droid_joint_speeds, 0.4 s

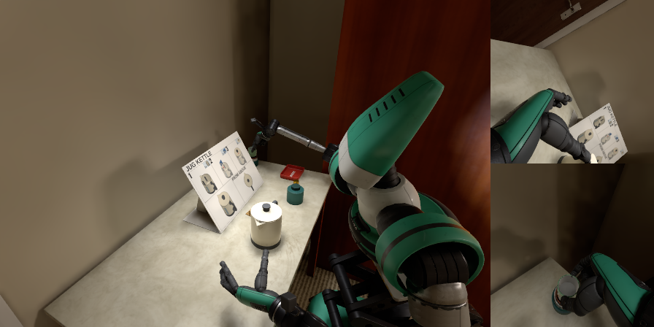R joints -7 69 48 91 39 -77 84, 471 -723 107, 48 -2 -88, -5 -100 -1, 27, tips 15 17 124, 15 74 125, 6 45 63, -10 42 56, -22 42 51. L joints 10 26 12 133 81 -50 70, 504 140 173, 16 -98 13, -96 -12 27, 96, tips 15 12 123, 21 -106 124, 4 -106 125, -13 -107 122, -28 -104 102. Torso joints 114. Base. Camera 484 609 705, 2 -89 -46, -100 -1 -2

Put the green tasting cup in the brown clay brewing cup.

[0.00, -0.02, -0.05, -0.01, -0.02, 0.05, 0.02, 0.87, 0.000, 0.000, 0.000, 0.000, 0.000, 0.000, 0.000, 0.000, 0.000, 0.000, 0.000, 0.000, 0.000, 0.000, 0.000, 0.00, 0.00, 0.00, 0.00, 0.00, 0.00, 0.00, 0.00, 0.000, 0.000, 0.000, 0.000, 0.000, 0.000, 0.000, 0.000, 0.000, 0.000, 0.000, 0.000, 0.000, 0.000, 0.000, 0.000, 0.000, 0.000, 0.000]
